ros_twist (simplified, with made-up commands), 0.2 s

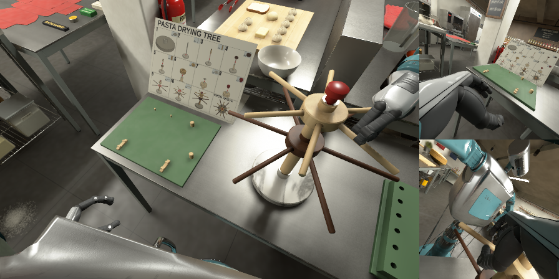R 405 -196 314, -35 20 -91, -66 63 40, 13, tips 17 27 106, 18 67 108, 6 44 72. L 202 324 61, 60 -62 -50, -71 -70 1, 54, tips 15 -12 124, 21 -81 125, 4 -81 125. Base. Camera 113 19 635, 56 16 -81, 27 -96 0

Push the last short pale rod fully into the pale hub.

right_twist: {linear: {x: 0.031, y: 0.005, z: 0.131}, angular: {x: 0.17, y: 0.05, z: -0.05}}
right_gripper: {position: 0.013}
right_thumb: {thumb_x: 0.000, thumb_y: 0.000, thumb_z: 0.000}
right_index: {index_x: 0.000, index_y: 0.000, index_z: 0.000}
right_middle: {middle_x: 0.000, middle_y: 0.000, middle_z: 0.000}
left_twist: {linear: {x: 0.000, y: 0.000, z: 0.000}, angular: {x: 0.00, y: 0.00, z: 0.00}}
left_gripper: {position: 0.054}
left_thumb: {thumb_x: 0.000, thumb_y: 0.000, thumb_z: 0.000}
left_index: {index_x: 0.000, index_y: 0.000, index_z: 0.000}
left_middle: {middle_x: 0.000, middle_y: 0.000, middle_z: 0.000}
cmd_vel: {linear: {x: 0.000, y: 0.000}, angular: {z: 0.00}}
